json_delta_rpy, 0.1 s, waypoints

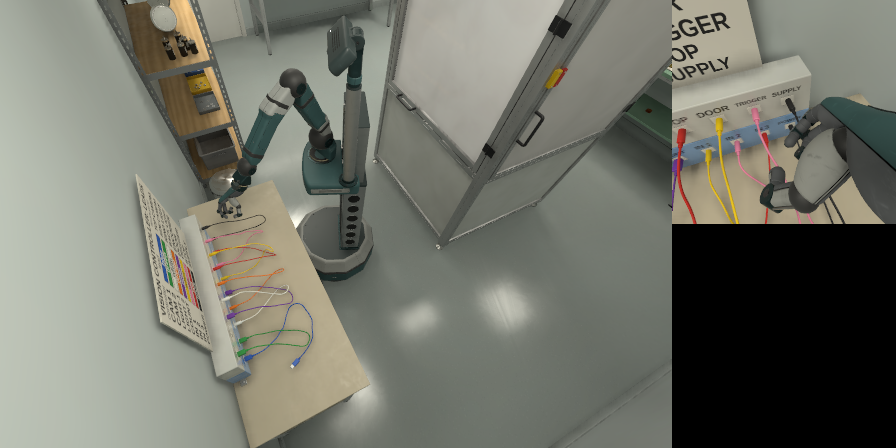R 443 379 207, -10 67 -73, 93 -20 -30, 18, tips 17 24 107, 17 69 108, 7 44 74. Base. Camera 43 1108 1283, -3 -54 -84, -100 4 1

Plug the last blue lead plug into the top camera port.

{"arm": {"position": {"x": -1.8, "y": 1.9, "z": 0.1}, "grip": 0.19, "index": {"index_x": 0.2, "index_y": 1.2, "index_z": 0.0}, "middle": {"middle_x": 0.0, "middle_y": 0.9, "middle_z": -1.3}}, "base": {"forward": -35.5, "left": -2.8, "turn_left": 8.8}}
